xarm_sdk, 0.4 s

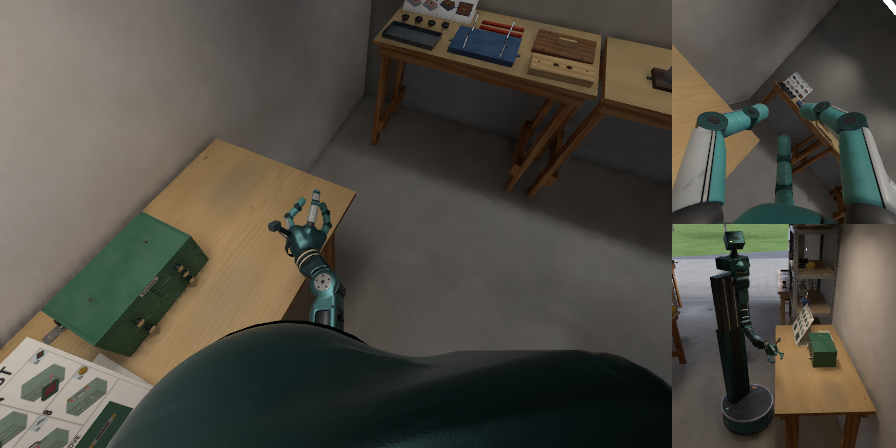R 548 -184 238, 85 -53 2, -52 -81 26, 44, tips 0 -30 152, 26 15 153, -26 15 152. Base. Head -26 57. Camera 93 -31 876, 49 -23 -84, -43 -90 0
arm.set_servo_cartesian([547.6, -183.8, 237.8, 86.5, -74.9, 61.2])
arm.set_gripper_position(253)
arm.move_thumb(0.0, -30.0, 152.2)
arm.move_index(26.4, 15.3, 152.6)
arm.move_middle(-26.4, 15.2, 152.4)
base.move(0.0, 0.0, 0.0)
head.move(-25.6, 57.4)

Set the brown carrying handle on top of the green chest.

arm.set_servo_cartesian([547.7, -182.2, 238.2, 86.4, -74.9, 61.2])
arm.move_thumb(0.0, -29.9, 152.8)
arm.move_index(27.3, 15.7, 152.4)
arm.move_middle(-26.9, 15.8, 152.4)
base.move(27.4, 0.5, 2.6)
